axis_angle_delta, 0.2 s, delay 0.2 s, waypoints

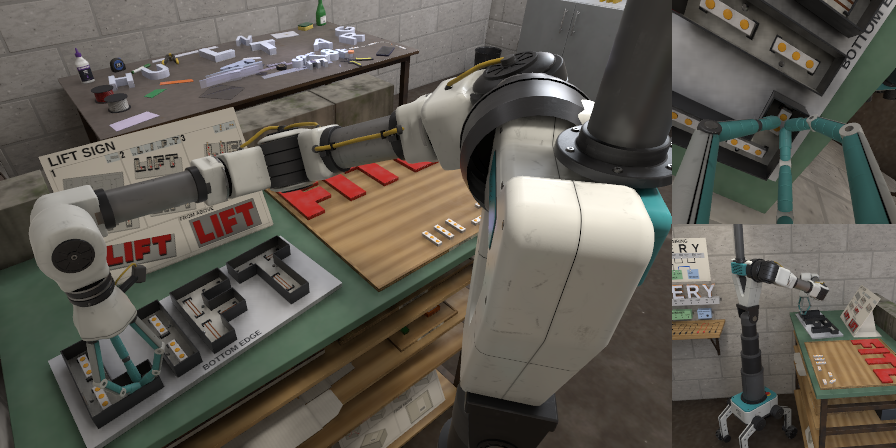R 549 26 900, -4 3 -100, -83 55 5, 4, tips 0 -12 199, 5 5 197, -5 5 197. Base. Camera 98 352 1549, 23 -76 -60, -96 -27 -3

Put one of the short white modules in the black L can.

position: 0.3 0.2 -0.1; rotation: -0.78 -0.62 0.01 0.3; gripper: 0.0; thumb: 0.0 0.5 -0.1; index: -0.4 -0.4 -0.2; middle: 0.4 -0.5 -0.2
base: 0.0 0.0 0.0
